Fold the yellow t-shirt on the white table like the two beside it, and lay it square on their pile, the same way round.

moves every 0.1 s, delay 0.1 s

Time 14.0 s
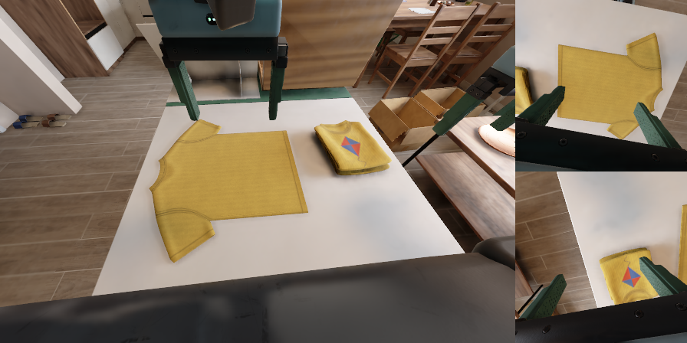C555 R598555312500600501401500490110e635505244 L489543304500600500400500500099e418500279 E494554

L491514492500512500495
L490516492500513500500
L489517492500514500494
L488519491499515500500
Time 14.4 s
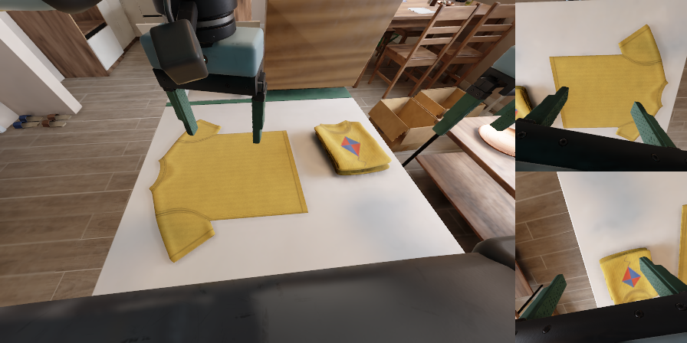C555 R598555312500600501401500490110e634505244 L484549300500600500402500520088e412504280 E494554

L488519490500516500494e486510499
L487520490500516500500
L487520490500516500494
L486521489500517500500
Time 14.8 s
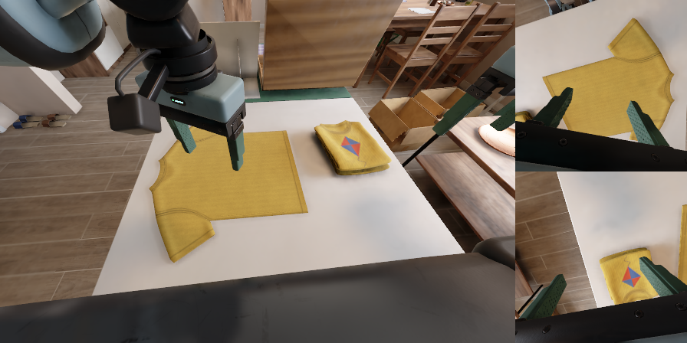C555 R598555312500600501401500490110e634505244 L479558296500600500410500543076e405509280 E494554

L486521489500518500494
L486522489500517500500
L486522489500517500494
L486522489499518500500
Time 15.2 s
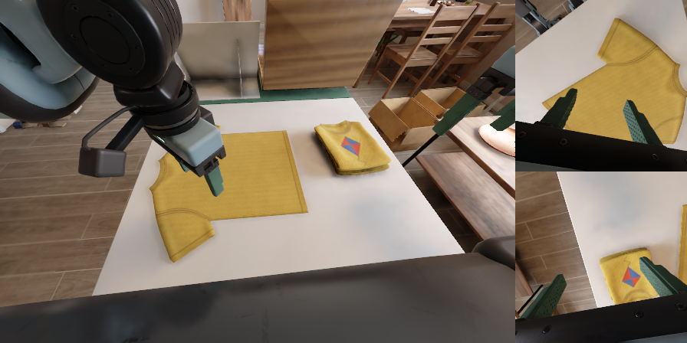C555 R598555312500600501401500490110e635505244 L472568291501600500424500565064e398517279 E494554

L486521489499518501494e485512495
L487521489500517501500e486509494
L487521489500516500494
L487520490500516500500
